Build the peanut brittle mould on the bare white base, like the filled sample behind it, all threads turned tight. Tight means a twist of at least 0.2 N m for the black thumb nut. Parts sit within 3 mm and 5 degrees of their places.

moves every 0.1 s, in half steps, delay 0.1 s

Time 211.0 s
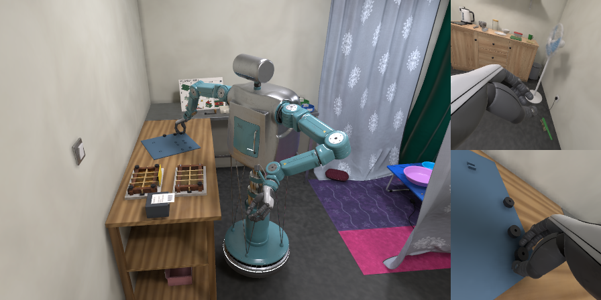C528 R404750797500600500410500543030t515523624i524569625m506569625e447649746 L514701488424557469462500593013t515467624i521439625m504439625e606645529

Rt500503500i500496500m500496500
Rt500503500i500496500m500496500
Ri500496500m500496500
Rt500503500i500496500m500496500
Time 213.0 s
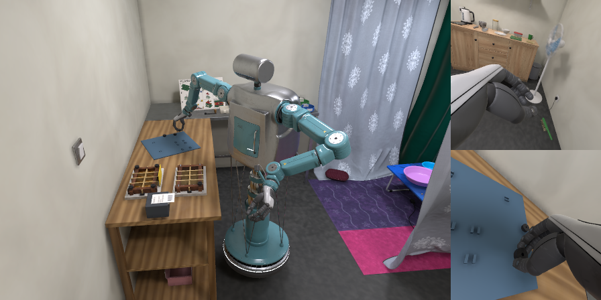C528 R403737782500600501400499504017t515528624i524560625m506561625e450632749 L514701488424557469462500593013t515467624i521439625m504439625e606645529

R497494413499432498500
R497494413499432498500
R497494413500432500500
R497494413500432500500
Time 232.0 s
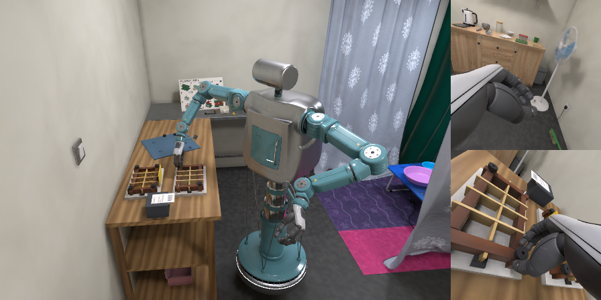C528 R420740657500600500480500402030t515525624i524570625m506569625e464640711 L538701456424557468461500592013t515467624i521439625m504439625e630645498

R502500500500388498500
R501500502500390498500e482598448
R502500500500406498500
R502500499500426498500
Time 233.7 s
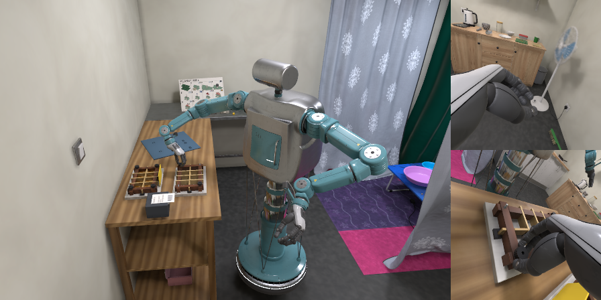C528 R421739657500600501573500431022t515527624i524564625m506564626e458664697 L538701456424557468461500592013t515467624i521439625m504439625e630645498

R500500502500558500500t502522493i499492497m499492496
R500500500500580502500t502515496i499494499m499493498
R502500499500598502500
R503498497498608501500t503515496i498493498m500493497
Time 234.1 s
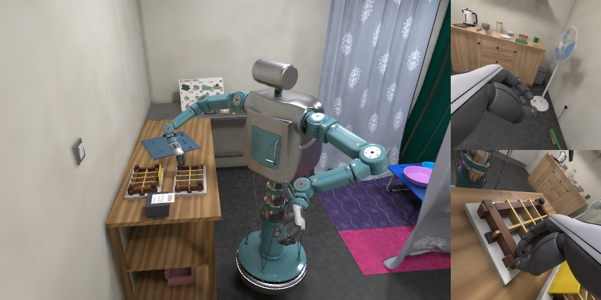C528 R420740658500600501549501413018t514530624i524564625m506563624e462657705 L538701456424557468461500592013t515467624i521439625m504439625e630645498

R501500496498612500500t503518495i498492498m500493497
R500500498500614500500t504521493i499492497m500492496
R500500500500616500500
R500500498500614502500
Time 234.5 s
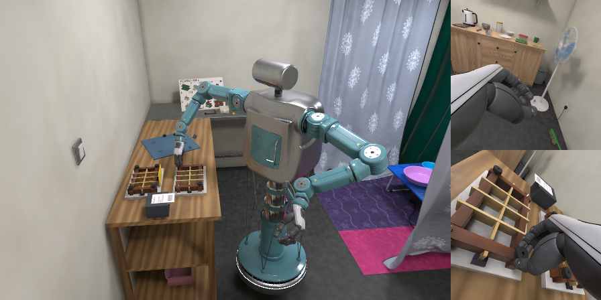C528 R421740657500600501466501406018t514529624i523562625m506562624e463638710 L538701456424557468461500592013t515467624i521439625m504439625e630645498

R499498496500614502500m500492497
R499498496500614502500
R499500498500614502500
R499500498500614502500
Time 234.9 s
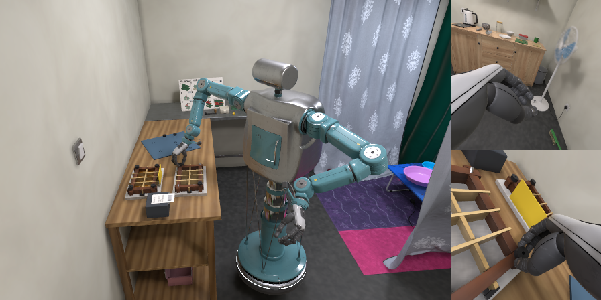C528 R421740657500600500408500461017t513530624i524562624m506562625e462635708 L538701456424557468461500592013t515467624i521439625m504439625e630645498

R499500498500614500500
R499500498500614500500
R499500498500612500500
R499500496500610500500
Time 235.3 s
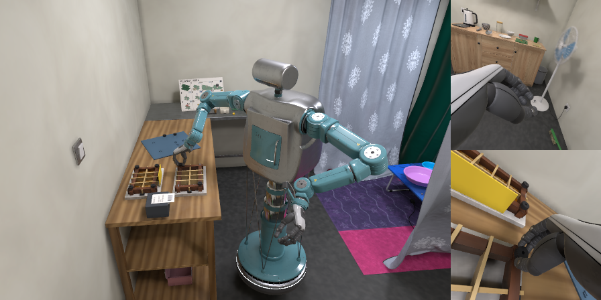C528 R421740658500600500408500540017t514530624i524563625m506563625e467659709 L538701456424557468461500592013t515467624i521439625m504439625e630645498

R499500496502594500500
R499500496502572500500
R499500498500540500500
hold
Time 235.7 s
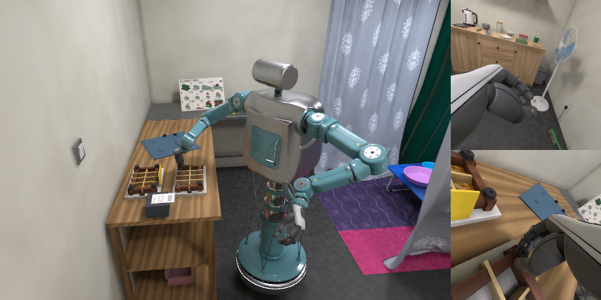C528 R421740657500600500453500588017t514531624i524563625m506563625e468680697 L538701456424557468461500592013t515467624i521439625m504439625e630645498

hold
Rt503514496i498493498m500493497
Rt501505499i499498499m500498499
Rt500499500i500501500m500501500
Rt500499500m500501500
Rt500498500i500502500m500501500
Rt500498500i500502500m500502500
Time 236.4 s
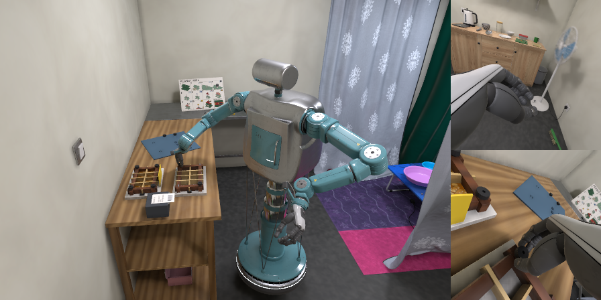C528 R421740657500600500459500591021t514529624i524565625m506565625e468682696 L538701456424557468461500592013t515467624i521439625m504439625e630645498

Rt500497500i500503500m500503500
hold
Ri501500500
Rt501499500i500499500m500501500
Rt501499500i499500500m500501500
R500500500500498500500
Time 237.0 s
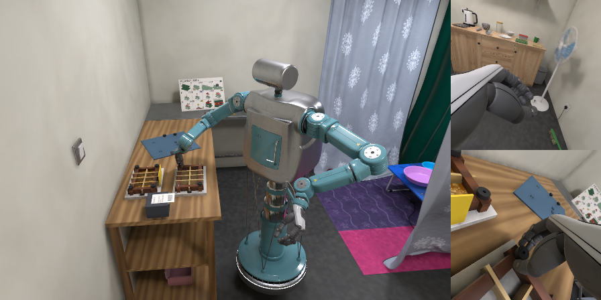C528 R421740657500600500459500591027t514526624i525567625m506568625e468682696 L538701456424557468461500592013t515467624i521439625m504439625e630645498

R500500500500494500500t501499501i500502501
R500500500500482500500
R500500500500466500500
R502500500500438500500t500499500
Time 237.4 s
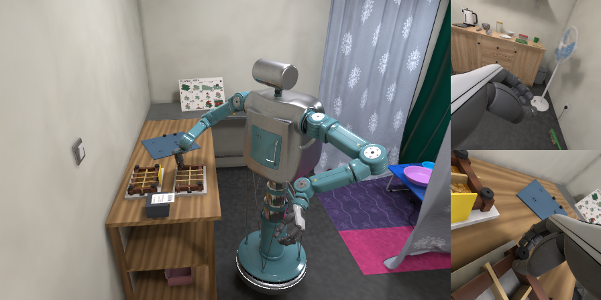C528 R421740657500600500451500587029t515525625i524569626m506569625e468681697 L538701456424557468461500592013t515467624i521439625m504439625e630645498

R500500502500412500500
R500500502500396500500
R500500502500390500500
R500498498498388500500
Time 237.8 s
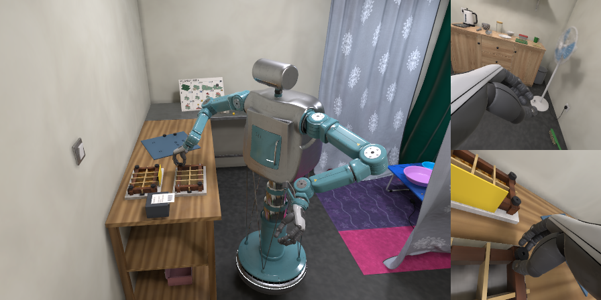C528 R421740657500600501409500541030t515524624i524569626m506569625e468666708 L538701456424557468461500592013t515467624i521439625m504439625e630645498

R501498496498386500500
R500500498498386500500e468382478 Le500502500
R500500500499388498500
R500498502500390498500
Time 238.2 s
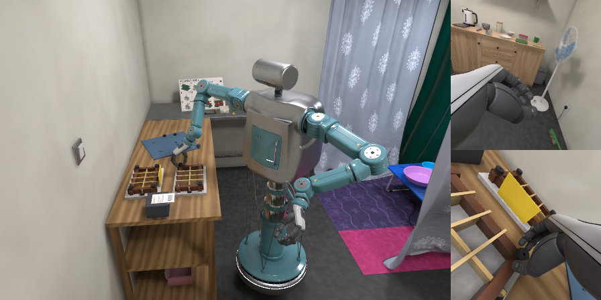C528 R421740657499600500407499463030t515524624i524569626m506569625e462637708 L538701456424557468461500592013t515467624i521439625m504439625e630645498

R500500506500392498500
R501502504500392498500
R500502500500390498500
R500500498498388500500
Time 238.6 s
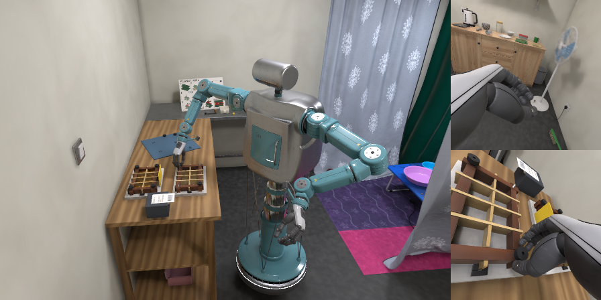C528 R421740657500600501461500408030t515524624i524569626m506569625e464637710 L538701456424557468461500592013t515467624i521439625m504439625e630645498

R500500500499388498500
R502500500500388498500
R501500502502390499500
R502500500500406498500
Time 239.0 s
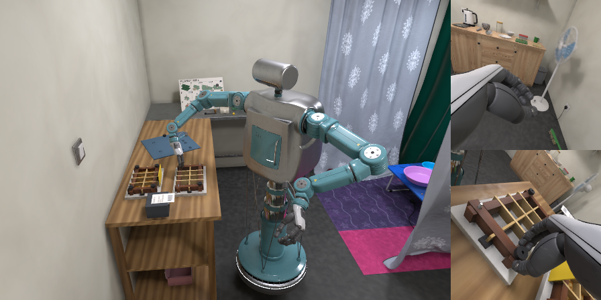C528 R420740658500600500539500408030t515524624i524569626m506569625e462653707 L538701456424557468461500592013t515467624i521439625m504439625e630645498

R500498498500428498500
R500498498500458498500
R500500498502482500500
hold
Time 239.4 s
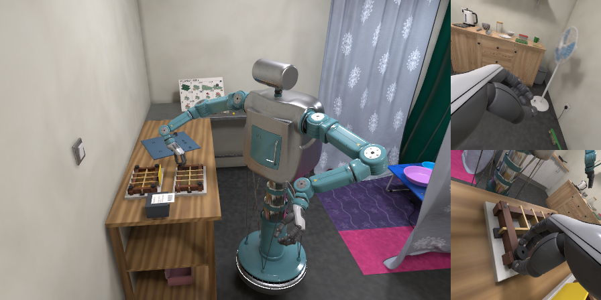C528 R420740658500600500574500432030t515524624i524569626m506569625e458664697 L538701456424557468461500592013t515467624i521439625m504439625e630645498

R502500499500500500500
hold
hold
Rt500505500i499493500m500495500
R500500500500502500500
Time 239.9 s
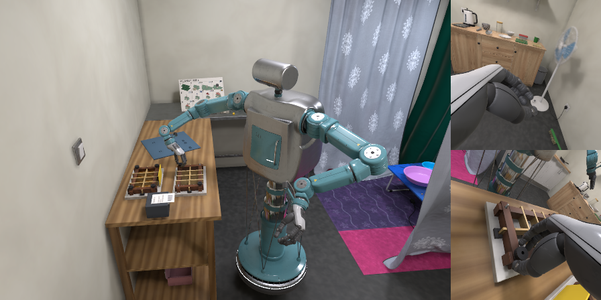C528 R421740657500600500575500434030t515524624i524569626m506569625e458664697 L538701456424557468461500592013t515467624i521439625m504439625e630645498

Rt500505500i500493500m500495500
R500500500500502500500t500505500i500493499m500495500
R500500500500504500500t500499500i500498499m500495500
R500500500500508500500m500498500
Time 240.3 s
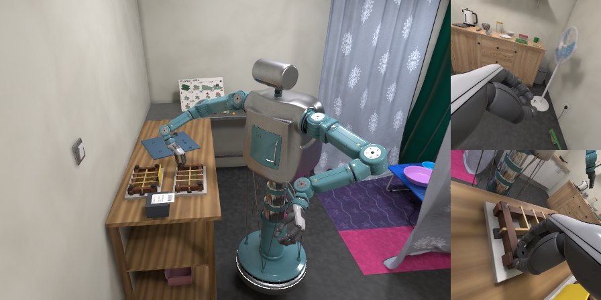C528 R421740657500600500574500433020t515528625i524563626m506564625e458664697 L538701456424557468461500592013t515467624i521439625m504439625e630645498

R500500502500518500500t501509497i499494498m500497498
R500500502500532500500t502519495i498490498m500494497
R500500502500556500500i498490498
R500500500500580500500t503518495i498489497m499492497
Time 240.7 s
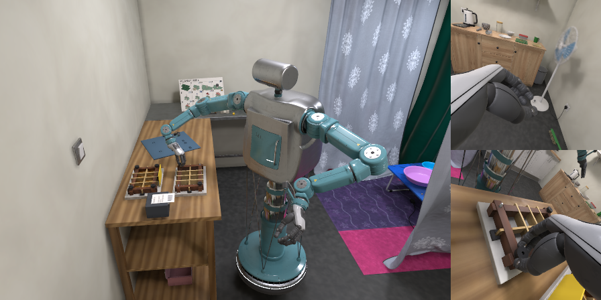C528 R421740657500600500561500421018t514529624i524562626m506563625e459662700 L538701456424557468461500592013t515467624i521439625m504439625e630645498

R500500500500598500500t502516495
R500500498500608500500t503518494m499491496
R500500498500614502500t503521493i498488496m500491496
R500500498500616502500t503522493
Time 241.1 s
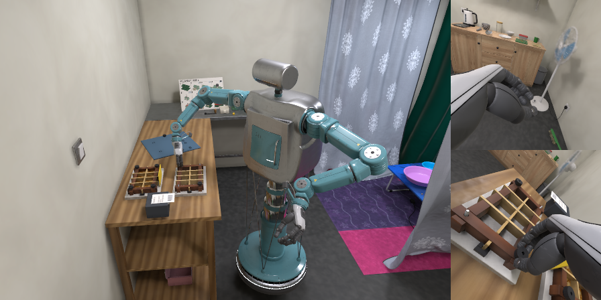C528 R421740657501600500496500400017t514529624i524561626m506562625e463648709 L538701456424557468461500592013t515467624i521439625m504439625e630645498

R500500500500614500500t504523492
R500500498498614500500
R500500498500614502500
R500498498500614502500
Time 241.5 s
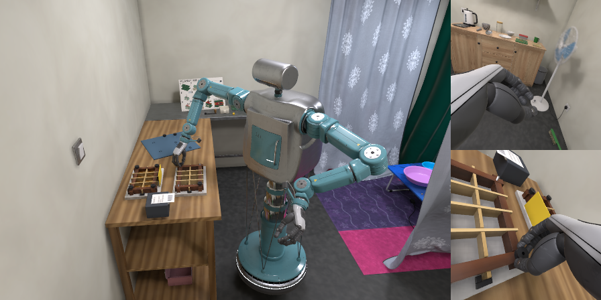C528 R421740657500600500424500435017t514529624i524561626m506562625e463634709 L538701456424557468461500592013t515467624i521439625m504439625e630645498

R500500498500614500500
R499500498500614500500
R499500498500614500500
R499500498500614500500
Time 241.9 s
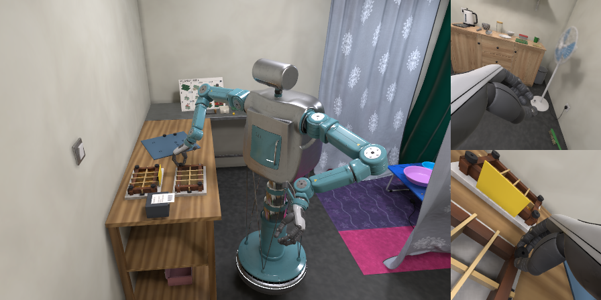C528 R421740658500600500401500511017t514530624i525561626m506562625e464644710 L538701456424557468461500592013t515467624i521439625m504439625e630645498

R500500498500614500500e513638458
R501500496502610500500
R499500496502592499500
R499500496500570498500
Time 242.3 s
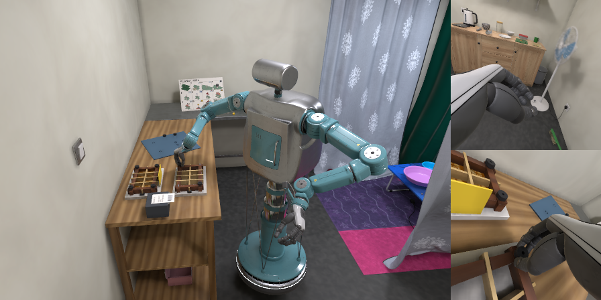C528 R421740657500600500438500578017t515530624i525562626m506562625e467671703 L538701456424557468461500592013t515467624i521439625m504439625e630645498

R501500496500540500500t504521493i497487495m500490496
hold
hold
R499500498500500500500
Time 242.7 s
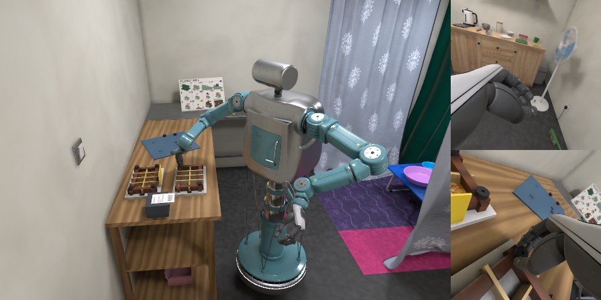C528 R421740657501600500459500591017t516531624i524563626m507563625e467680696 L538701456424557468461500592013t515467624i521439625m504439625e630645498

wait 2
Rt501511497i499493498m499495498
Rt501500500i500500501m500499500
Rt500499500i500501500m500501500
R499500498498494501500t500498500i500501500m500502500
R499500498498480500500t500498500i499502499m500502500
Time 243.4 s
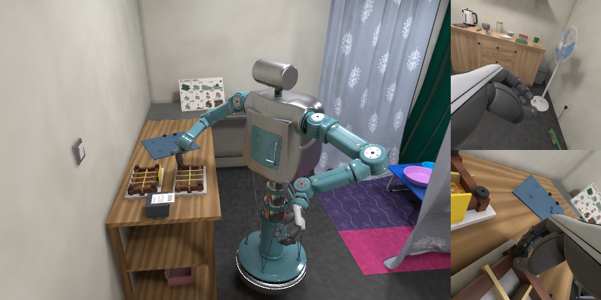C528 R421740657501600501459500591020t516529624i525564627m507564626e467680696 L538701456424557468461500592013t515467624i521439625m504439625e630645498

R499500498500464500500t500497500i500502500m500502500
R500500500500436500500t500496500i499506499m500505499
R500500502500412502500m500505499
R500500502500396502500i499503499
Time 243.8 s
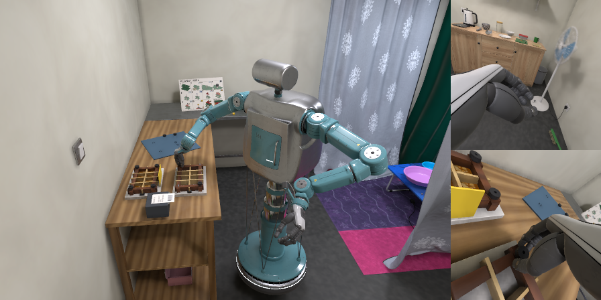C528 R421740657500600500437500578026t516526624i525567626m507567626e467674701 L538701456424557468461500592013t515467624i521439625m504439625e630645498

R500500500500390500500m500501500
R499500498499388498500i500499500
R499500498499388498500m500499500
R500498500498388500500e480394489 Le498500500
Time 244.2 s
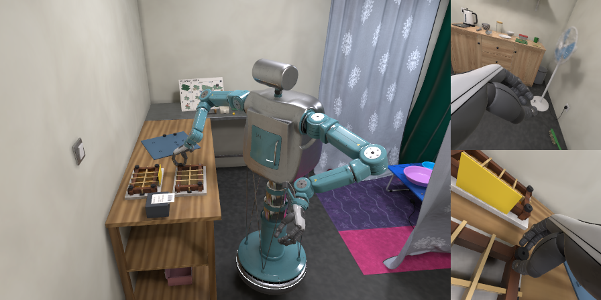C528 R421740657500600501403499523031t516525624i524570625m507571625e465649710 L538701456424557468461500592013t515467624i521439625m504439625e630645498

R500498502498388500500
R497498503498388500500
R499500504500386500500
R499502504500386500500
